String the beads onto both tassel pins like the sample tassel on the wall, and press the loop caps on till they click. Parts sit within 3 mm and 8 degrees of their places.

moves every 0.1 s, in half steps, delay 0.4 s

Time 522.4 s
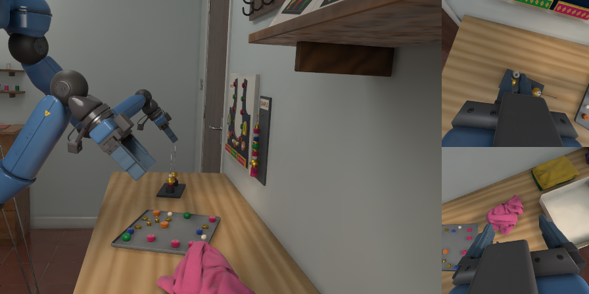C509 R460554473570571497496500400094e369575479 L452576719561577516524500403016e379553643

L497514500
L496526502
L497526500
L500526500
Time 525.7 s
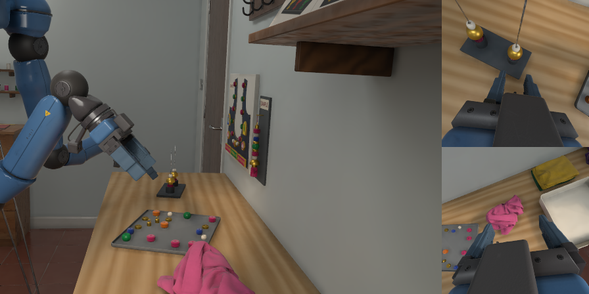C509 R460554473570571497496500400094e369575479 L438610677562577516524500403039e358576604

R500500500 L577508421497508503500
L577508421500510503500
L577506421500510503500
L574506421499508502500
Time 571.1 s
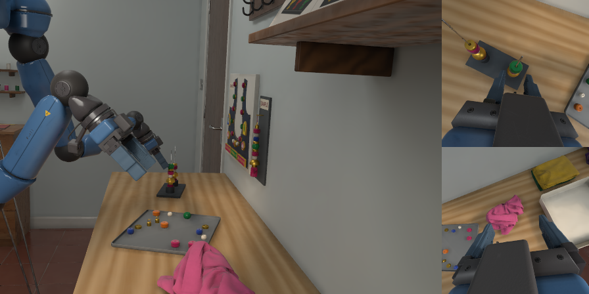C509 R460554473570571497496500400094e369575479 L442599688555582515526500404040e366572615

L549522414500476500500
L548522415500476500500
L546522414500476500500
L546522414500476500500
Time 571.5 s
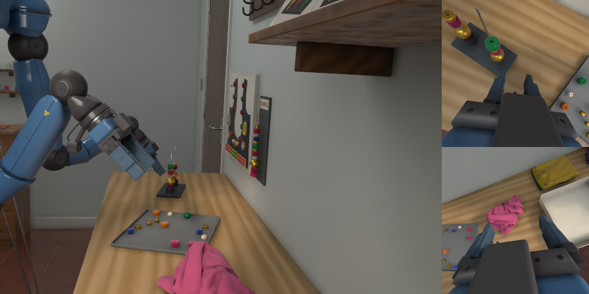C509 R460554473570571497496500400094e369575479 L446603670552582524542500409040e361576601

L548522415498476499500
L549522414498476499500
L549522414500476500500
L548520415500476500500
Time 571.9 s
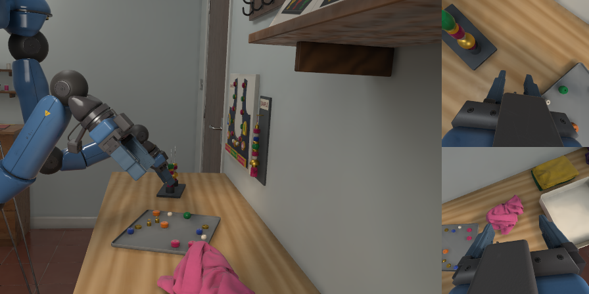C509 R460554473570571497496500400094e369575479 L456608651546582534558501419040e360577595

L544520420498478499500
L539518426498480499500
L531514443498484499500
L520508462498490499500
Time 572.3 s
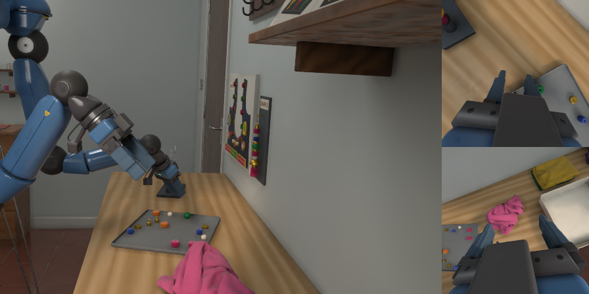C509 R460554473570571497496500400094e369575479 L469613630538582543574501432040e366576592

L509504482
L502500494500498500500
hold
L499500502
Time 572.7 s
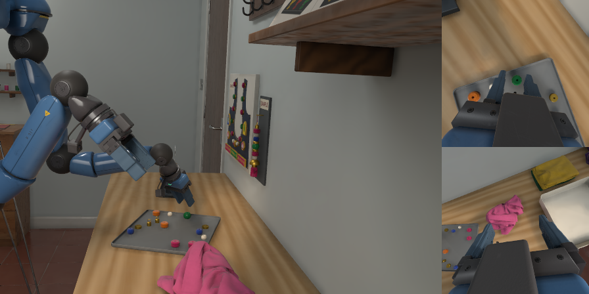C509 R460554473570571497496500400094e369575479 L474616619534582546580500440040e374574590

hold
hold
L507512508
L509526515
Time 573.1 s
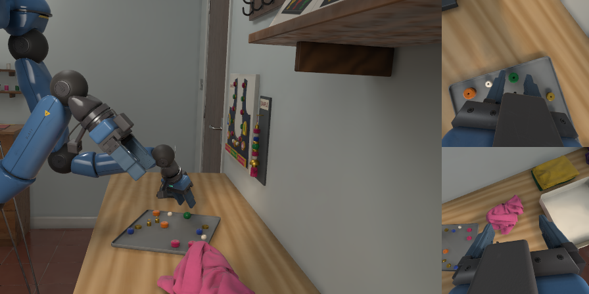C509 R460554473570571497496500400094e369575479 L474616618534582546581500441040e375574590

L508536512
L505538507
L502532501
L500522500500500500460
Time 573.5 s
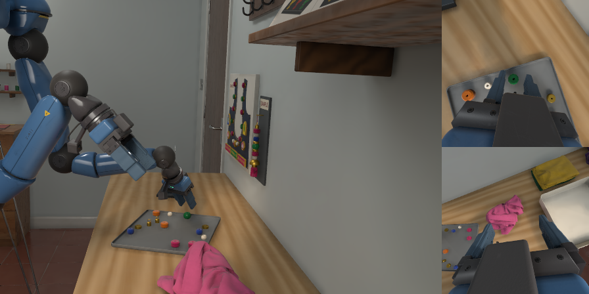C509 R460554473570571497496500400094e369575479 L475619620534582546581500441040e376574590

L498510499
L500504500
hold
hold
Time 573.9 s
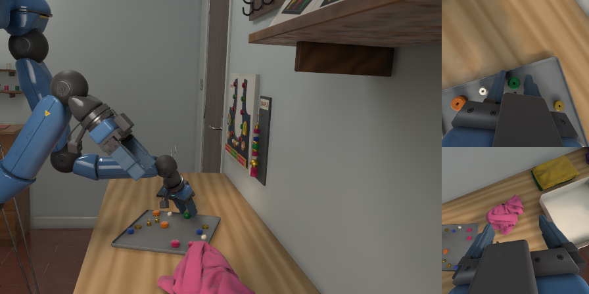C509 R460554473570571497496500400094e369575479 L476626621534582547581500441040e377574590

hold
hold
hold
L498478499
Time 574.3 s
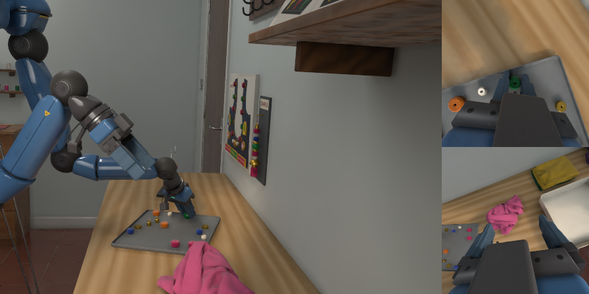C509 R460554473570571497496500400094e369575479 L476627621534582546581500441026e377574590

L497456503
L496436517500504500500
L493424538500510500500
L487426561500514500500
L483436581500518500500
L483440589500520500500
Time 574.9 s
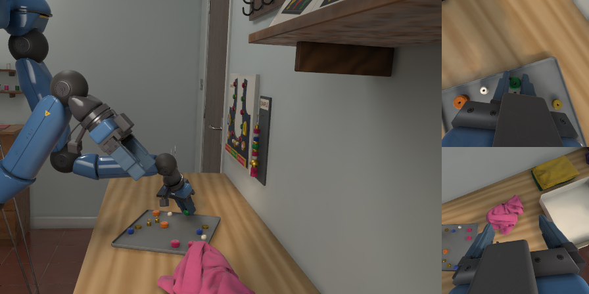C509 R460554473570571497496500400094e369575479 L476618622534582546580500440026e376574591

L483440589500518500500
L482440586502518501500
L482440586502520501500
L482440586500520500500
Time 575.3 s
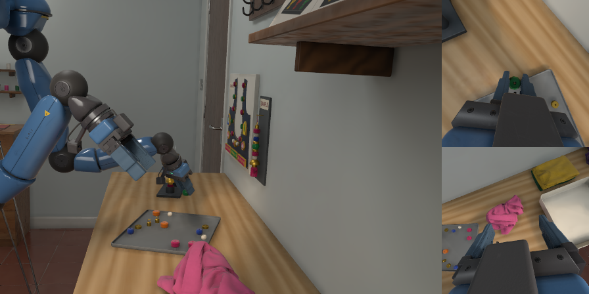C509 R460554473570571497496500400094e369575479 L473604638540582540571500430026e374574595

L482440586500520500500
L482440586500520500500
L481442587500518500500
L481446590500518500500
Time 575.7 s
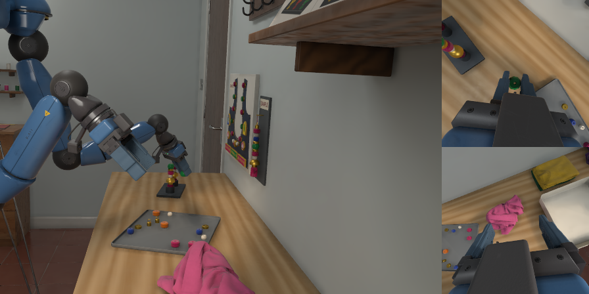C509 R460554473570571497496500400094e369575479 L469592655545582535562500421026e376573603

L480452592502518501500
L479466596502518501500
L478478601500518500500
L477490602500516500500
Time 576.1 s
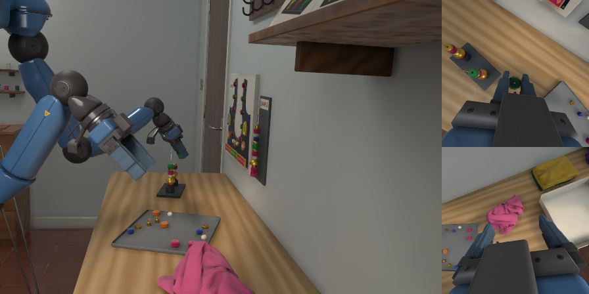C509 R460554473570571497496500400094e369575479 L465578677550582527548500412026e381568616

L477498602501514498500
L479502599501514498500
L481502590500512500500
L483502569500508500500
